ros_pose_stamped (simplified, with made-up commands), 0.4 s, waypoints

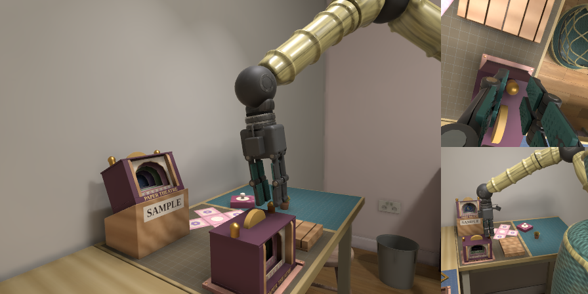R 706 142 149, -13 -2 -99, -97 23 12, 28. Camera 578 709 317, 39 -91 -11, -92 -39 -3
pose: {position: {x: 0.7060, y: 0.1416, z: 0.1493}, orientation: {x: 0.620, y: -0.782, z: -0.031, w: 0.058}}
gripper: {position: 0.0278}

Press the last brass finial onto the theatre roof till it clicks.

pose: {position: {x: 0.6653, y: 0.1337, z: 0.2099}, orientation: {x: 0.620, y: -0.782, z: -0.031, w: 0.057}}
gripper: {position: 0.0598}
